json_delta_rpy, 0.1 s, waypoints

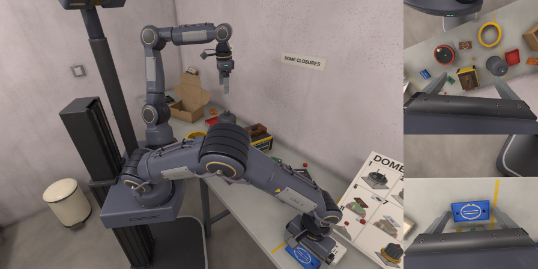R 537 -399 881, 1 0 -100, -50 87 0, 104. L 397 194 1234, 0 0 -100, 0 100 0, 110. Base. Camera 233 -689 1548, 4 84 -54, 99 -9 -7

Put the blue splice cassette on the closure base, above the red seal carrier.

{"right": {"position": {"x": 0.0, "y": 0.0, "z": -6.0}, "rotation": {"roll": 0.1, "pitch": 0.3, "yaw": 0.5}, "grip": 0.58}, "left": {"position": {"x": -0.3, "y": 0.5, "z": 0.0}, "rotation": {"roll": 0.0, "pitch": -0.1, "yaw": 0.0}}, "base": {"forward": 0.2, "left": -0.4, "turn_left": -0.1}}
